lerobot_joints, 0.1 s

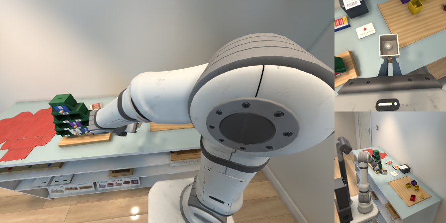R joints -59 4 124 -44 53 104, 374 281 133, 53 -19 -83, -32 -95 1, 11. Torso joints 408. Base. Camera 5 142 584, 72 -7 -69, -9 -100 0
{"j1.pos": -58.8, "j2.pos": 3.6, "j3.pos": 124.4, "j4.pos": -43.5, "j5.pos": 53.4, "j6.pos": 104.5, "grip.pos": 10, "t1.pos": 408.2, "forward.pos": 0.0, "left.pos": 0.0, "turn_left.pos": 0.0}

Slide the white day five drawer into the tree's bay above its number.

{"j1.pos": -66.1, "j2.pos": 6.3, "j3.pos": 118.9, "j4.pos": -42.4, "j5.pos": 54.4, "j6.pos": 101.7, "grip.pos": 0, "t1.pos": 408.2, "forward.pos": 0.1, "left.pos": 0.0, "turn_left.pos": 0.0}
